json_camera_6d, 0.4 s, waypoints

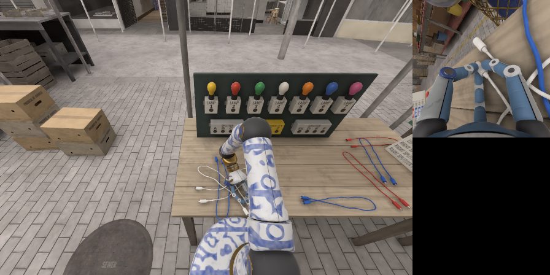R 194 302 770, 37 92 -13, -25 23 94, 13, tips 0 -15 146, 16 0 145, -13 1 146. Base. Head 0 46. Camera 775, 0 -70 -72
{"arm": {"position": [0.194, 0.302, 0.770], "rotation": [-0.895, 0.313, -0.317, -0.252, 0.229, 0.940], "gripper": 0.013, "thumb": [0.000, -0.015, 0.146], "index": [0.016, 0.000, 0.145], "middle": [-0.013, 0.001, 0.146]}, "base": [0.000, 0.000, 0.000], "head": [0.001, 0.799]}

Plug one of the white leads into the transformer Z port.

{"arm": {"position": [0.195, 0.276, 0.743], "rotation": [-0.897, 0.313, -0.311, -0.246, 0.229, 0.942], "gripper": 0.000, "thumb": [0.000, -0.011, 0.145], "index": [0.009, 0.005, 0.144], "middle": [-0.007, 0.003, 0.144]}, "base": [0.000, 0.000, 0.000], "head": [0.001, 0.799]}
